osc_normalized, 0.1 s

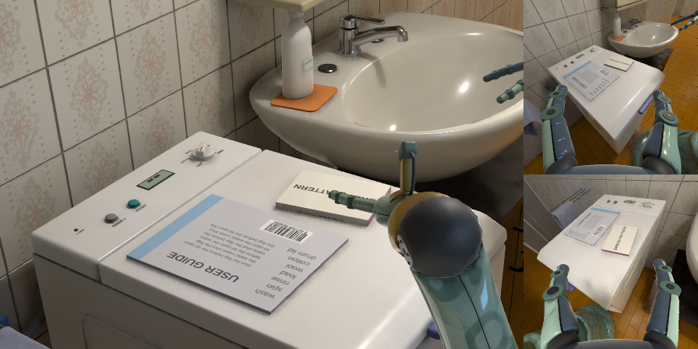R 342 -205 191, 71 53 -47, 55 -83 -10, 83, tips 0 -50 96, 0 49 97. L 285 225 246, 67 -67 -33, -73 -67 -14, 83, tips 0 50 96, 0 -49 97. Camera -82 900 701, 53 -69 -49, -81 -59 -5

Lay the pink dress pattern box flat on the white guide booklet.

[0.001, -0.001, -0.069, 0.000, 0.000, 0.000, -1.00, 0.000, 0.000, 0.000, 0.000, 0.000, 0.000, 0.000, 0.003, -0.069, 0.000, 0.000, 0.000, -1.00, 0.000, 0.000, 0.000, 0.000, 0.000, 0.000]
